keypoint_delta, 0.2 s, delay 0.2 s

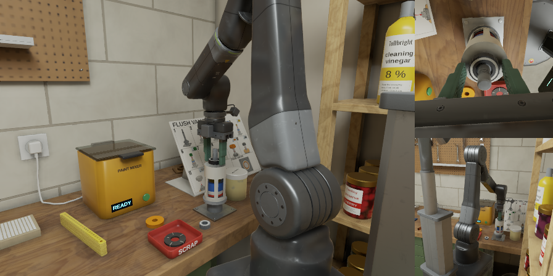R 23 238 776, 0 100 0, 72 0 -70, 51. Base. Camera 417, 0 21 98, 100 0 0

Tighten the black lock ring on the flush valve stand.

R500499499482500437519500565 B500500500
